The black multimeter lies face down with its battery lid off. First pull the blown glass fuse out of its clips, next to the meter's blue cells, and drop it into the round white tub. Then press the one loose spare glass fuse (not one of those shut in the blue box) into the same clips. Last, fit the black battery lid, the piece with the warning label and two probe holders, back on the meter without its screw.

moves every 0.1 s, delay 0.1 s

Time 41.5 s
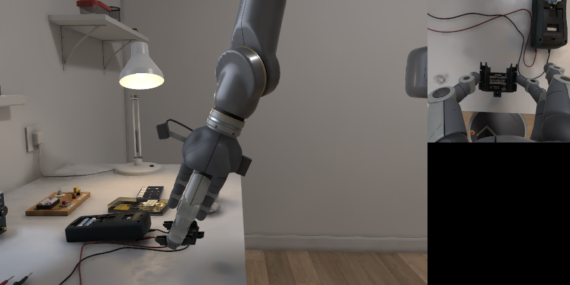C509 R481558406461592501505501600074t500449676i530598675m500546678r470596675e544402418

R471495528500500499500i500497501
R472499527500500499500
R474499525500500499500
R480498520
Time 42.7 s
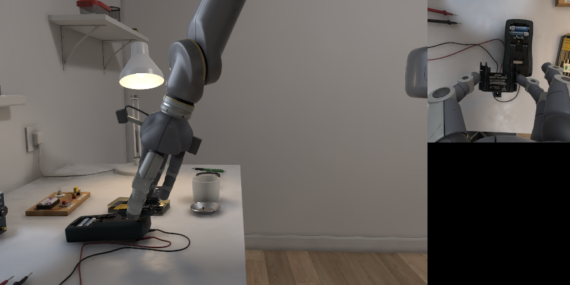C509 R461556425462593501505501600074t500449676i530594676m500547678r470594676e539409415

R477503523
R474504522
R473504518
R478504513
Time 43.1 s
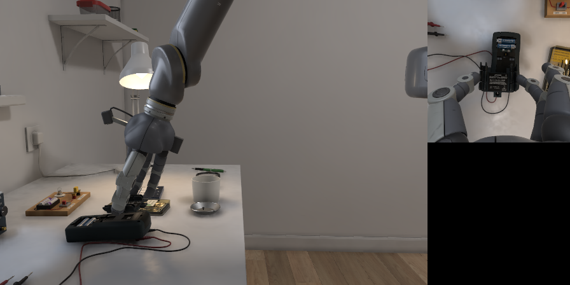C509 R451558435463593501505501600074t500449676i530594676m500547678r470594676e535417415

R484503508
R491501504
hold
hold
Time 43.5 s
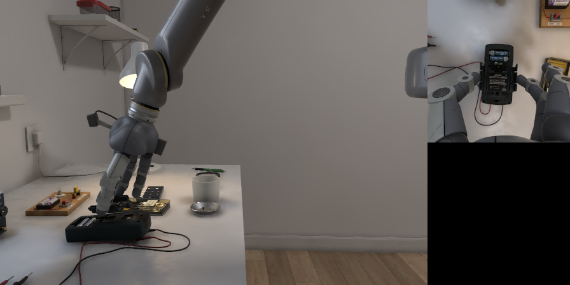C509 R444559438463593501505501600074t500449676i530594676m500547678r470594676e533421415

hold
R508500493
R516500486
R523498480500500501500
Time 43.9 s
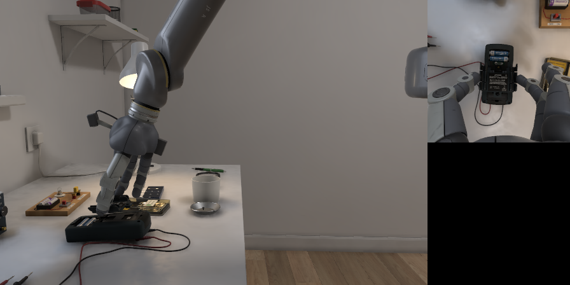C509 R447559436463593501505501600074t500449676i530594676m500547678r470594676e534418415

R527498476
R530499474
R532499472
R532499472500500500500
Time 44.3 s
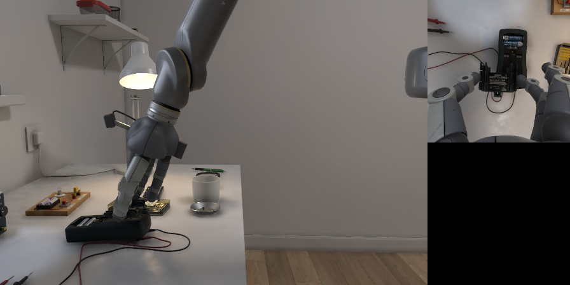C509 R459558425461592501505501600074t500449676i530594676m500547678r470594676e539410415

R532499472
R532499472499500501500
R532501472
R531508474500500500500
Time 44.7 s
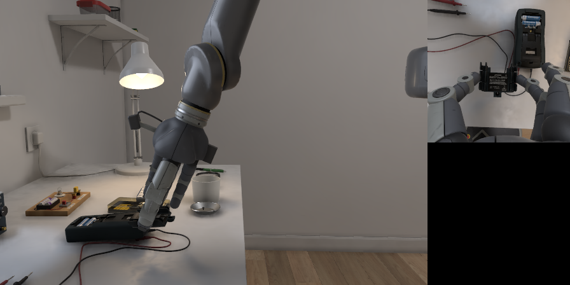C509 R473558412460592501505501600074t500449676i530594676m500547678r470594676e543404421

R528515475
R522522479
R516525486499500500500
R511521491
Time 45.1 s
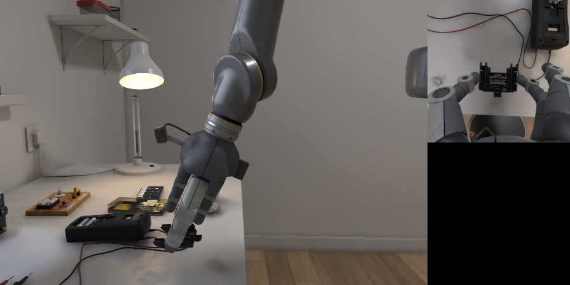C509 R485565402460592501505501600074t500449676i530594676m500547678r470594676e539410424

R507516494
R503511497
R501509499
R501507500
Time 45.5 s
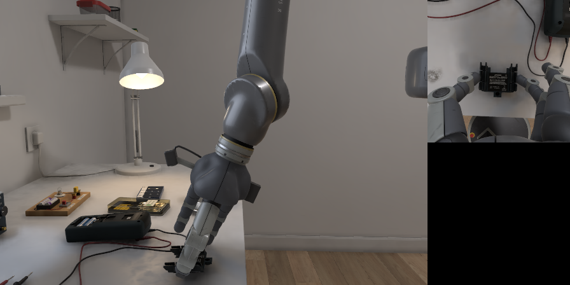C509 R487572400460592501505501600074t500449676i530594676m500547678r470594676e536416425

R501507500
hold
Rt500517498m500473495r500499501
Rt500506499m500491499
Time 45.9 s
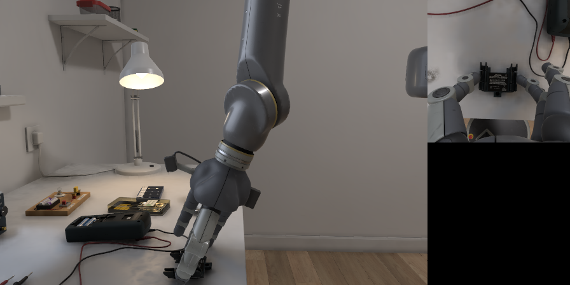C509 R487573400460592503505499600074t500449676i530594676m500547678r470597675e535416423

Rt500499500m500501500r500499500
Rt500498500m500502500
Rt500497501m500503500
hold
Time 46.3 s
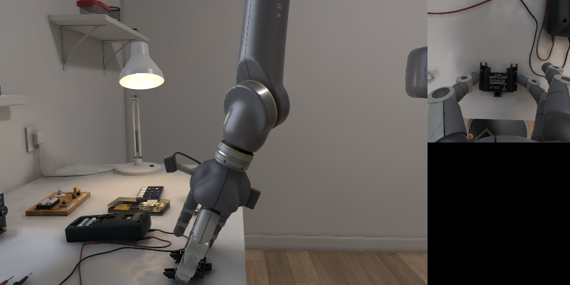C509 R487573400460592503505499600079t500447676i530594676m500549678r470597675e535416423

Rr500499501
Rt500501500
Rt500504499
Rt500505499r500498501
Rt500507499
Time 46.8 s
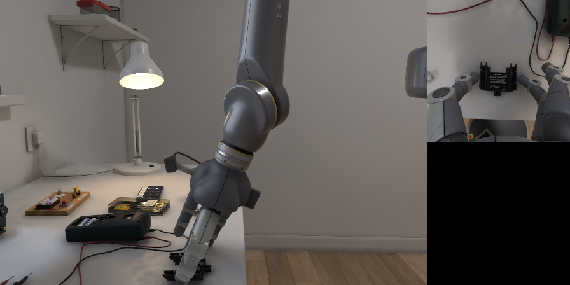C509 R487573400460592503505499600079t500448676i530594676m500551678r470597675e535416423

Rr500497502
R500497501t500505499
R500487501m500499500
R499473502497500500500
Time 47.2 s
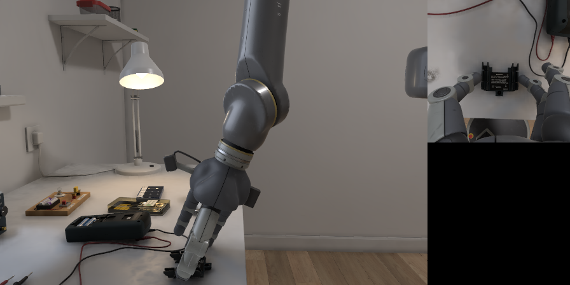C509 R487571400460592502505500600077t500452675i530594676m500553678r470595676e537414424

R498462503498500499500r500500499
R490463510498500497500t500484502i500528482m500491500r500528482
R479472518498500496500t500490502i500522487m500481498r500522487
R468483526497500496500t500500501i500508495m500474496r500508496
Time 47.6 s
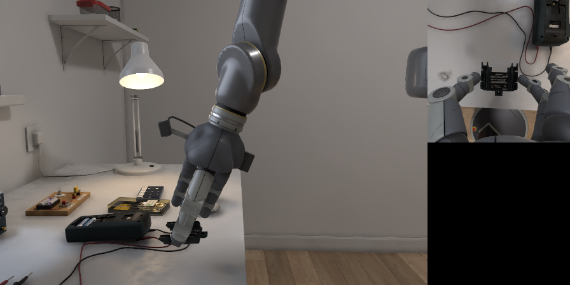C509 R483557405464593499505503600077t500444677i530613665m500544677r470614665e545401417

R463491529497500496500t500509499i500493505m500479496r500492505
R464496530498500496500t500489499i500510492m500502502r500510492
R477498518t500495499m500501504
R493500506t500503499i500513490m500501503
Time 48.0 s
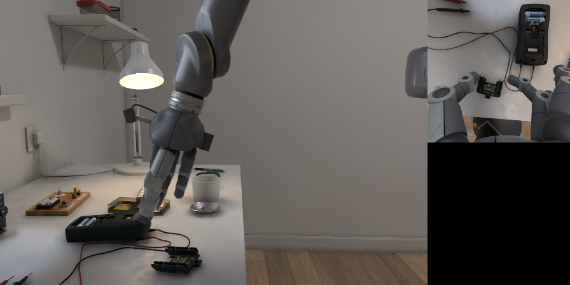C509 R469554416469595495505506600068t500441676i530620661m500533677r470620661e542405407

Rt500511500
Rt500512500m500497500
Rt500512500
Rt500512500
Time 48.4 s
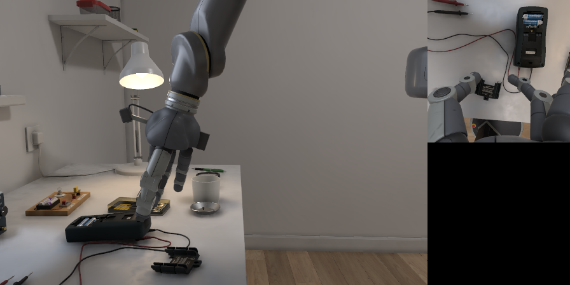C509 R468554416468595496505506600053t500453676i530625657m500529678r470624657e542405407

Rt500512500
Rt500512500
Rt500504499i500499501m500493498r500499501
Rt500502500m500499500r500501500
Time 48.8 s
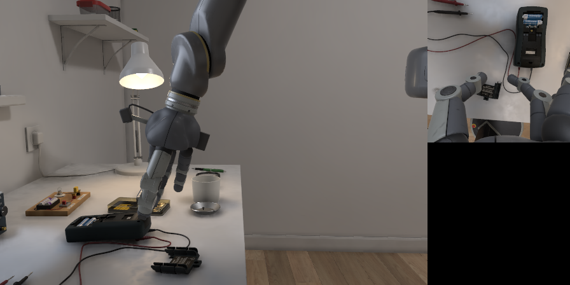C509 R469554416468595496506506600039t500465676i530625657m500527678r470624657e542405407

R498500502t500503499m500497499
R490500509499500499500t500509498i500496504m500491497r500496504
R481500516499500498500t500504500i500500499m500503501r500499500
R473500523499499497500i500501499r500502498
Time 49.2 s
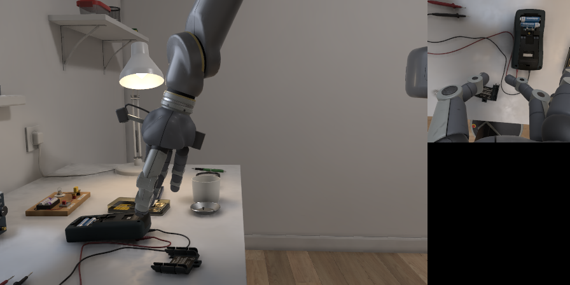C509 R464554420470595495506507600028t500470675i530622659m500521676r470621660e540408407

R467500527498499497500m500507502r500505496
R464500530498500497500
R464501532498500497500r500503497
R465501530498500497500
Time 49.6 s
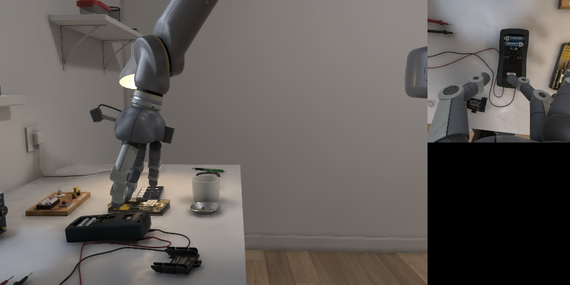C509 R449555432475597492505510599035t500469676i530625657m500528678r470625657e533420410

R468501528498500497500
R474504522498500498500
R481508516498500498500
R487513510498500498500
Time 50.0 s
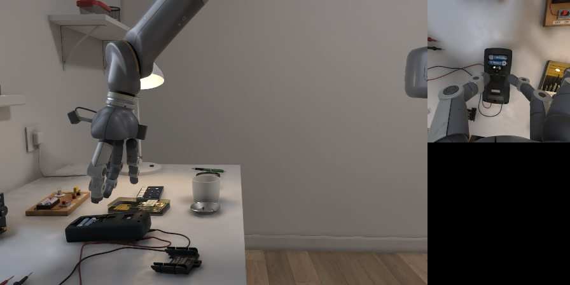C509 R437557442480597489506512599036t500469676i530625657m500528678r470625657e528436417

R492516505497500498500
R495516503497500498500
R497512501497500499500
R499506500
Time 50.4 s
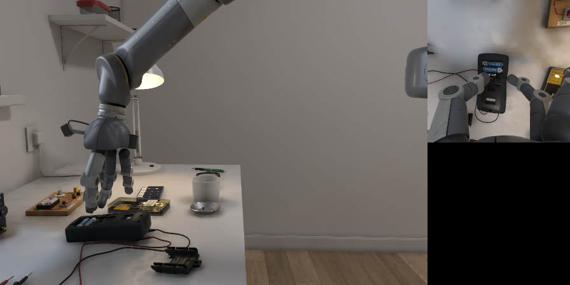C509 R435563444484598485506516598036t500469676i530625657m500528678r470625657e526447422

hold
hold
hold
R500502501
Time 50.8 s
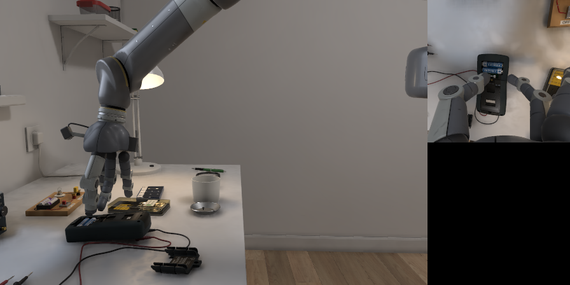C509 R435564444483597484506517598036t500469676i530625657m500528678r470625657e526447422

R501505501501501500500
R501506501
R501504500
R501504500
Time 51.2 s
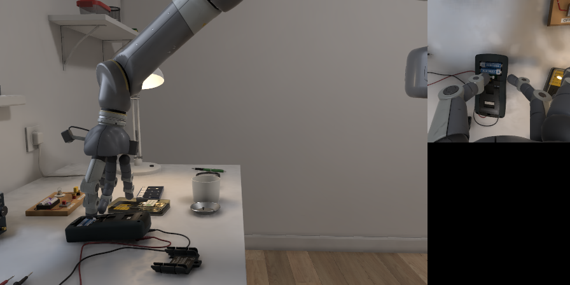C509 R435566444483598485507516598036t500469676i530625657m500528678r470625657e526448422

R500504500
R500503500
hold
hold
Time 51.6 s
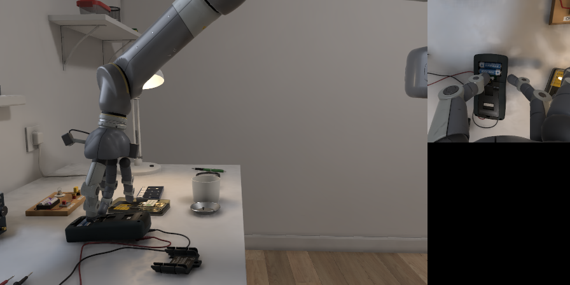C509 R435567444483598485507516598036t500469676i530625657m500528678r470625657e525449422

R500500500
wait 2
Rt500504500m500496500
Rt500505500m500495500
Rt500505500m500495500
Rt500501500m500499500
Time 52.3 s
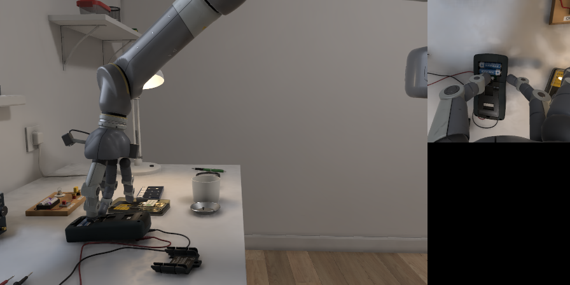C509 R435567444483598485507516598030t500472676i530625657m500525678r470625657e525449422

Rt500504499i500498501m500494498r500498502
Rt500509497i500494505m500486495r500493506
Rt500514495i500493506m500478492r500493506
Rt500515494i500492506m500479491r500492506
Ri500492506m500480492r500492506
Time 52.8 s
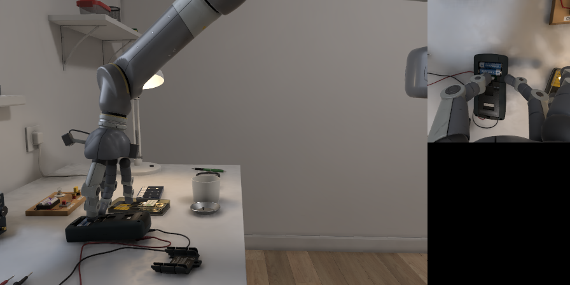C509 R435567444483598485507516598025t500473676i530619662m500521677r470619662e525449422

Ri500492506m500480492r500492506
Rt500515495i500492505r500492505
Ri500492505r500492505
Ri500492505r500492505
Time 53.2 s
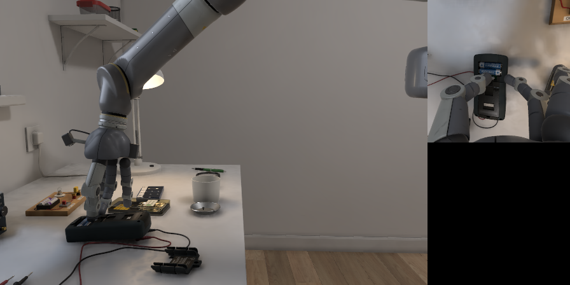C509 R435567444483597485507516598025t500473676i530608669m500521677r470609669e525449422

Ri500492505r500492505
Ri500492504r500492504
hold
Ri500496502r500496502
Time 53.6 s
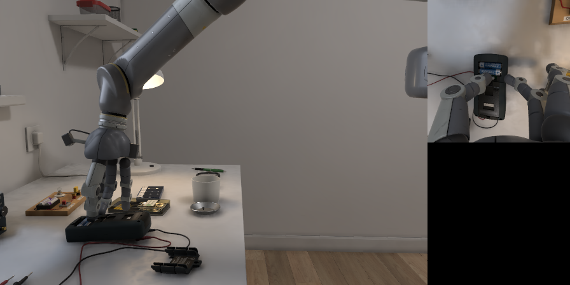C509 R435567444483598485507516598025t500473676i530599675m500521677r470599674e525449422

Ri500497501r500496502
Ri500497501
hold
Rr500499500
hold
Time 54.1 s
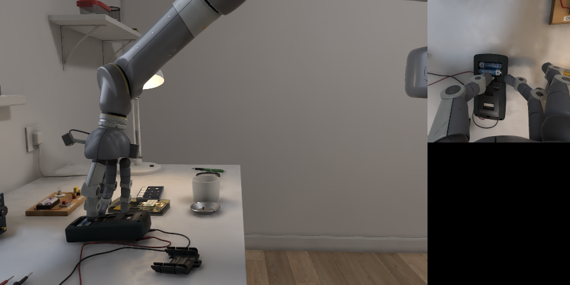C509 R435567444483597485507516598025t500473676i530594676m500521677r470594676e525449422

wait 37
Rt500511496i500507497m500485494r500507497
Rt500503499i500520489m500497499r500517491
Rt500498500i500522487m500505501r500525484
Rt500497500i500522485m500507501r500520486
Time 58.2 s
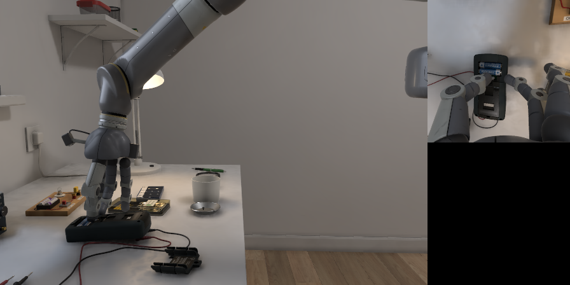C509 R435567444483598485507516598026t500473676i530607670m500522677r470606671e525449422

Rt500496500m500507501r500514489
Rt500498500i500508494r500508494
Rm500501500
Rt500499500
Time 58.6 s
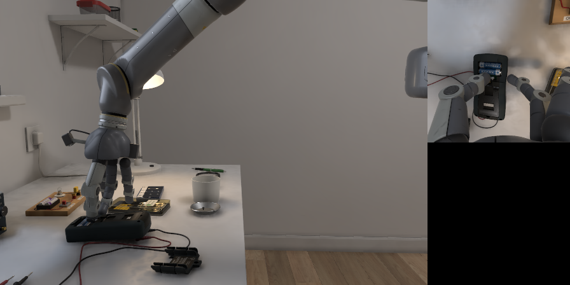C509 R435567444483598485507516598035t500470676i530624658m500529678r470625657e525449422

hold
hold
R500498500
R500497501
R500495501501500500500
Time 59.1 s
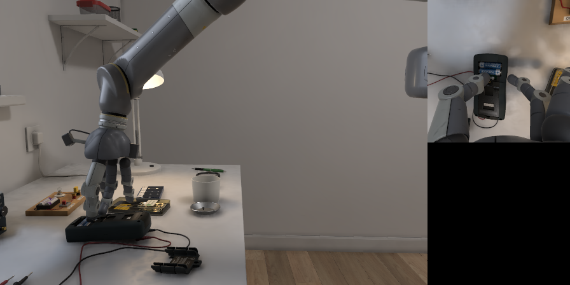C509 R435567444483598485507516598036t500469676i530624658m500528678r470625657e526449422

R500495501503500500500
R499495502504499500500
R500497504504499500500
R501499505503500500500
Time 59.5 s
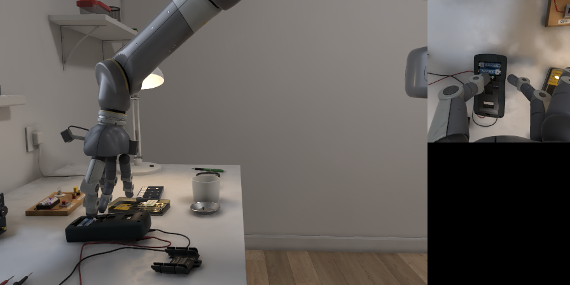C509 R435565445483598490506512599036t500469676i530624658m500528678r470625657e526447420

R501501503503500499500
hold
hold
hold
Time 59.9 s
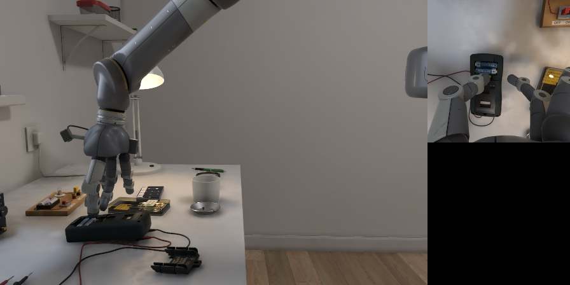C509 R435565446484598493506508599036t500469676i530624658m500528678r470625657e525448419

R500501500
R500503500499501501500
R501505500
R501504500
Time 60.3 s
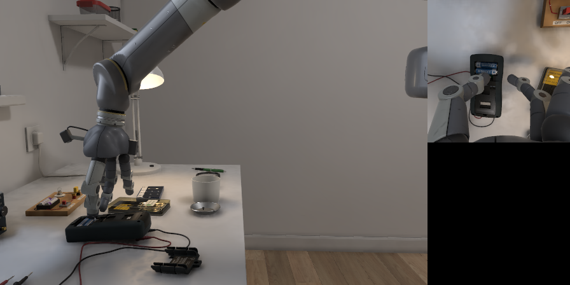C509 R435566446483598492507509599036t500469676i530624658m500528678r470625657e525448419

R500505500
R500507500t500500501
R501508500t500500501
R501509500
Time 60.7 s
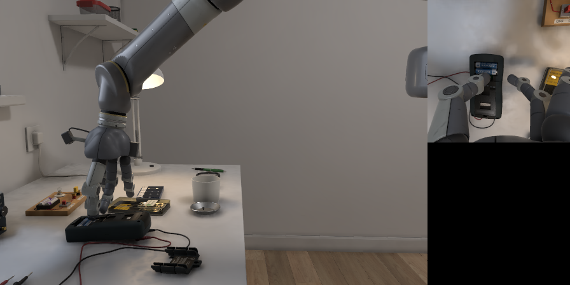C509 R435567446483598491507510599036t500470675i530624658m500528678r470625657e525449420

hold
hold
R500501501
R500494501
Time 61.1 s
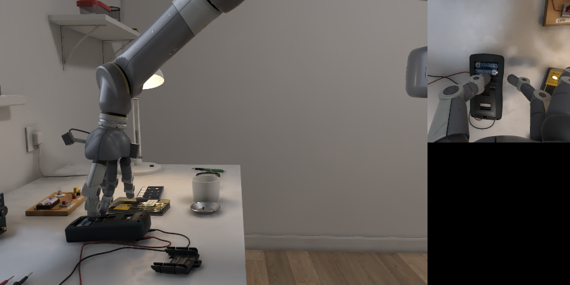C509 R435567446483598491507510599035t500470676i530624658m500528678r470625657e525448420

R499488500
R499484499t500496500m500504500
R502484498501500500500t500487500m500512500
R505483496501501501500t500480500m500520500
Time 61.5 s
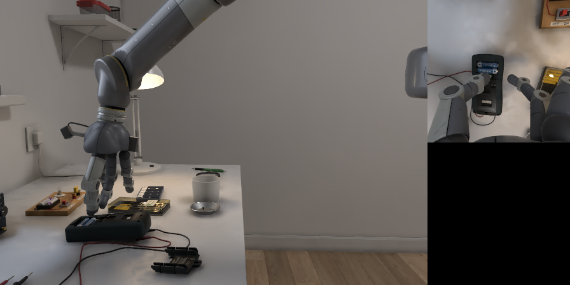C509 R435562446483598492507509599039t500468676i530624658m500530678r470625657e526443418

R510478491501502502500t500474500m500525500
R516474487502502503500t500479500m500520500
R523475481503503504500e514455473
R528481477503503504500
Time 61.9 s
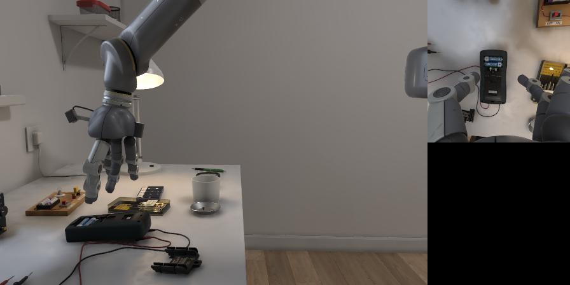C509 R440552441478598495510507599090t500443677i530624658m500556678r470625657e531426410

R531489474502503504500
R533497473502503504500
R534500473502503504500
R534500472502503503500
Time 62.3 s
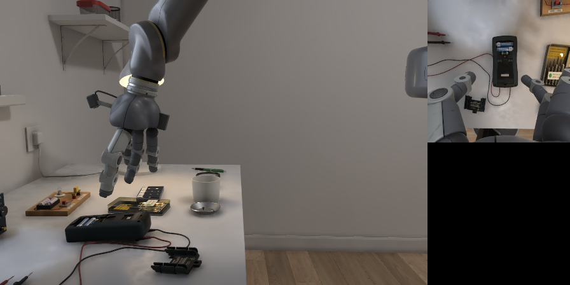C509 R454548430471596500514504599096t500439676i530624658m500559678r470625657e539410402

R534500472502502503500
R534501472502502504500
R534501473502503504500
R533501473502503503500
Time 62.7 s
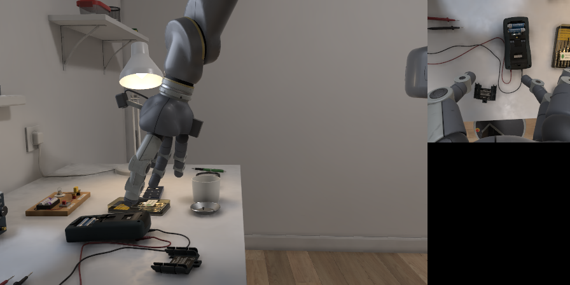C509 R469548417465594504518502598097t500439676i530624658m500559678r470625657e547400400

R530504475502503503500
R526508479502502503500
R517515487501501502500
R508521493
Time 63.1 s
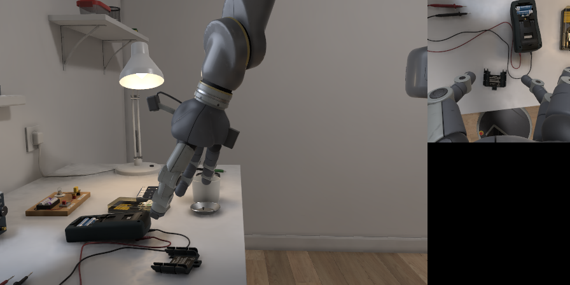C509 R482550407461592509521500598097t500439676i530624658m500559678r470625657e548397405

R502523497
R500518499
R500510500
hold
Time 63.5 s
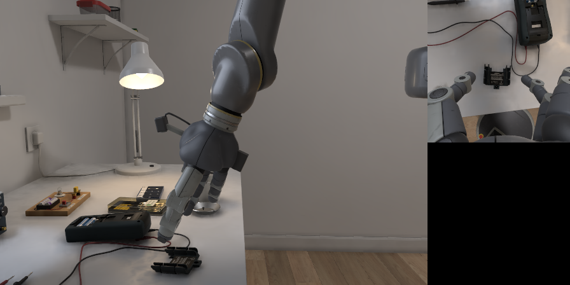C509 R483559406461592509522500598097t500439676i530624658m500559678r470625657e543403409

hold
hold
R500509500t500503500m500497500r500499500
R500519500t500507500i500498501m500491500r500497502
